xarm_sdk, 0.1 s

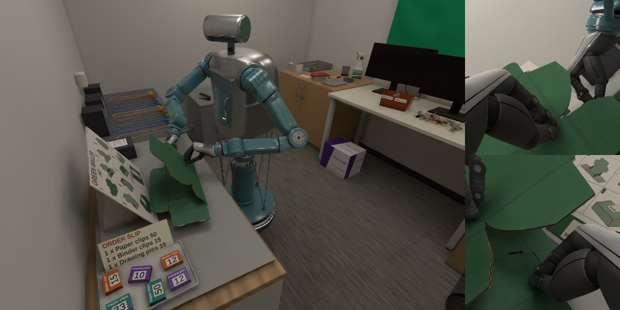R 484 157 832, 5 42 -90, 87 43 25, 0, tips 11 51 119, 19 45 123, 2 51 123. L 428 252 886, 63 -30 -72, -65 30 -70, 0, tips 14 -38 124, 21 -48 125, 5 -47 124. Base. Camera 664 1162 1493, -38 -75 -54, -89 46 -1
right.set_servo_cartesian([484.3, 156.8, 831.6, 164.8, -20.4, 121.7])
right.set_gripper_position(0)
right.move_thumb(11.4, 50.8, 119.0)
right.move_index(18.7, 44.8, 123.5)
right.move_middle(2.3, 50.7, 123.3)
left.set_servo_cartesian([428.4, 252.0, 885.7, -135.8, -0.1, -115.1])
left.set_gripper_position(0)
left.move_thumb(14.4, -38.2, 124.3)
left.move_index(21.2, -47.9, 124.7)
left.move_middle(4.6, -46.8, 123.6)
base.move(0.0, 0.0, 0.0)

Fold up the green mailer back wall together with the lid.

right.set_servo_cartesian([484.7, 155.8, 823.2, 165.4, -20.5, 121.2])
right.move_thumb(12.4, 41.8, 121.0)
right.move_index(23.7, 49.8, 125.5)
right.move_middle(3.3, 50.7, 125.3)
left.set_servo_cartesian([419.4, 255.2, 887.2, -133.3, 0.1, -115.1])
left.move_thumb(15.2, -42.5, 123.2)
left.move_index(22.0, -49.9, 124.7)
left.move_middle(4.5, -49.6, 124.3)
base.move(0.0, 0.1, 0.0)
